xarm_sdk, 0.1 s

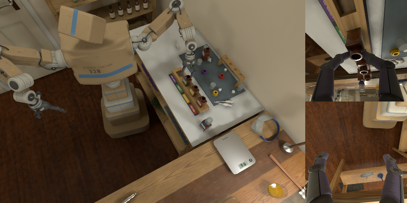R 301 -362 185, 0 0 -100, 0 100 0, 126, tips 0 -74 146, 0 74 147. L 221 544 126, 38 -3 -93, 5 100 -2, 23, tips 0 20 145, 0 -20 146. Base. Camera 823 144 1145, -42 10 -90, 25 97 -1
right.set_servo_cartesian([301.2, -362.5, 185.2, 180.0, -0.1, 179.9])
right.set_gripper_position(850)
right.move_thumb(0.0, -74.4, 146.1)
right.move_index(0.0, 73.6, 146.7)
left.set_servo_cartesian([221.0, 543.8, 126.0, -179.0, 22.2, 177.7])
left.set_gripper_position(156)
left.move_thumb(0.0, 20.3, 145.5)
left.move_index(0.0, -19.6, 146.2)
base.move(0.0, 0.0, 0.0)

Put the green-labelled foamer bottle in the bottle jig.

right.set_servo_cartesian([301.3, -362.3, 185.2, 180.0, -0.1, 179.9])
left.set_servo_cartesian([221.1, 544.3, 127.5, -179.0, 22.2, 177.7])
left.set_gripper_position(66)
left.move_thumb(0.0, 21.3, 145.5)
left.move_index(0.0, -18.6, 146.2)
